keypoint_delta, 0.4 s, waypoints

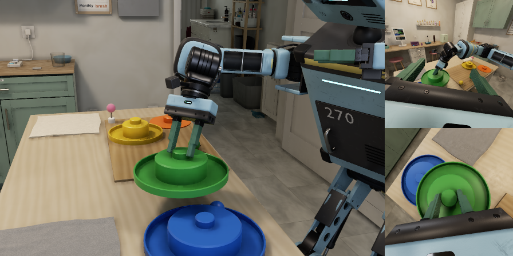R -20 342 816, -22 86 -45, -89 1 45, 39. L 270 124 804, -93 7 37, 37 19 91, 110. Base. Camera 493, 1 33 94, 100 -2 0

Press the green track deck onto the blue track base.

R536498391504500506524500482 L500500500
